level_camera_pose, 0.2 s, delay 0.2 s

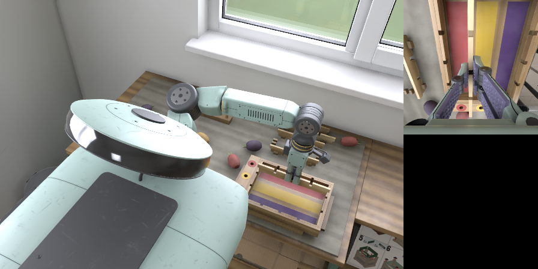R 291 926 748, 0 100 1, -44 1 -90, 6. Base. Camera 1014, 0 70 71, 100 0 0
R573731437500600501456501410006 B500500500

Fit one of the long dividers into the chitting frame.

R573733437500600500456500410000
